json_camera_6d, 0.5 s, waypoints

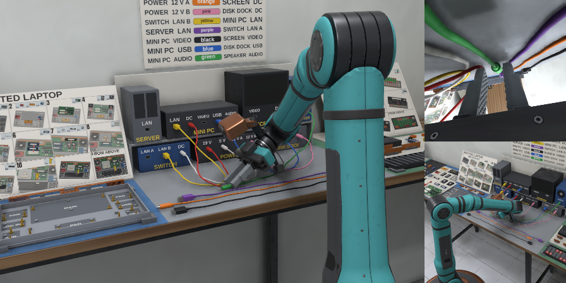R 54 108 1196, -67 68 -31, 56 18 -81, 20. Camera 415, -4 -97 -24
{"arm": {"position": [0.054, 0.108, 1.196], "rotation": [0.495, 0.713, 0.497, 0.559, 0.176, -0.810], "gripper": 0.020}}

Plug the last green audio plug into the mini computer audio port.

{"arm": {"position": [0.045, 0.112, 1.191], "rotation": [0.495, 0.712, 0.498, 0.559, 0.177, -0.810], "gripper": 0.020}}
